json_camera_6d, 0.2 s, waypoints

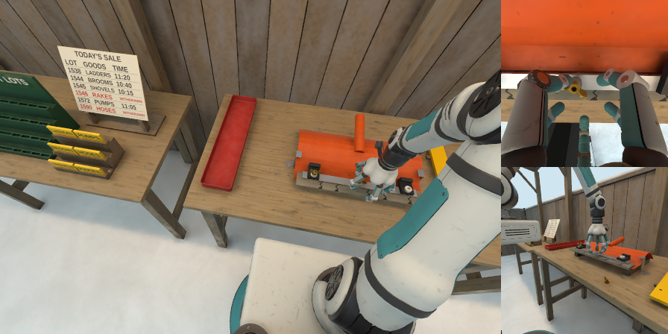R 421 68 824, 0 53 85, 44 76 -48, 71, tips 0 -43 147, 42 -14 147, 26 35 147, -26 35 147, -42 -14 147. Base. Camera 833, 0 -53 -85
{"arm": {"position": [0.421, 0.068, 0.824], "rotation": [0.900, -0.371, 0.229, 0.436, 0.764, -0.476], "gripper": 0.071, "thumb": [0.000, -0.043, 0.147], "index": [0.042, -0.014, 0.147], "middle": [0.026, 0.035, 0.147], "ring": [-0.026, 0.035, 0.147], "little": [-0.042, -0.014, 0.147]}, "base": [0.000, 0.000, 0.000]}

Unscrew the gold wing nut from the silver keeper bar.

{"arm": {"position": [0.416, 0.073, 0.821], "rotation": [0.899, -0.371, 0.233, 0.438, 0.762, -0.476], "gripper": 0.074, "thumb": [0.000, -0.046, 0.147], "index": [0.042, -0.014, 0.146], "middle": [0.026, 0.035, 0.147], "ring": [-0.026, 0.036, 0.146], "little": [-0.042, -0.013, 0.147]}, "base": [0.000, 0.000, 0.000]}
